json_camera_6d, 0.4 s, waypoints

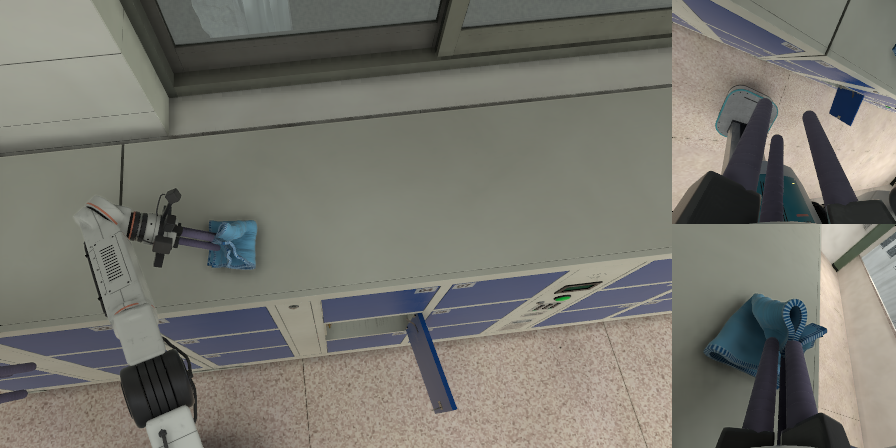R -270 39 1169, 90 19 40, 44 -33 -84, 12. L -597 291 974, 26 14 96, 70 -71 -9, 44. Camera 2153, 0 -37 -93
{"right": {"position": [-0.270, 0.039, 1.169], "rotation": [0.031, -0.926, 0.377, 0.441, -0.326, -0.836], "gripper": 0.012}, "left": {"position": [-0.597, 0.291, 0.974], "rotation": [-0.663, -0.693, 0.284, 0.702, -0.707, -0.086], "gripper": 0.044}}

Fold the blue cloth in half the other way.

{"right": {"position": [-0.279, 0.037, 1.165], "rotation": [0.032, -0.926, 0.376, 0.434, -0.327, -0.840], "gripper": 0.034}, "left": {"position": [-0.597, 0.291, 0.974], "rotation": [-0.663, -0.693, 0.283, 0.702, -0.707, -0.086], "gripper": 0.044}}
